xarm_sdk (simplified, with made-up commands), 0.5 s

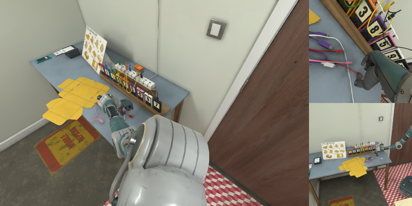R 353 -628 833, -16 7 -99, -39 -92 0, 16, tips 17 25 106, 17 69 107, 6 43 74, -10 40 66, -22 39 60. Base. Head -80 49. Camera 67 -83 1601, 11 -65 -76, -98 -18 0
arm.set_servo_cartesian([352.7, -627.9, 833.3, 179.9, 9.9, -23.0])
arm.set_gripper_position(142)
arm.move_thumb(16.9, 25.2, 106.5)
arm.move_index(17.0, 68.9, 107.3)
arm.move_middle(6.4, 43.4, 74.2)
arm.move_ring(-9.9, 40.3, 65.9)
arm.move_little(-21.7, 39.0, 59.8)
base.move(0.0, 0.0, 0.0)
head.move(-79.8, 48.8)

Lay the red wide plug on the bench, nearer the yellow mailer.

arm.set_servo_cartesian([324.1, -613.3, 809.6, 180.1, 10.7, -22.4])
arm.set_gripper_position(141)
arm.move_thumb(17.0, 24.9, 106.5)
arm.move_index(16.7, 69.0, 107.3)
arm.move_middle(6.4, 43.4, 74.3)
arm.move_ring(-9.9, 40.3, 66.0)
arm.move_little(-21.5, 39.0, 59.8)
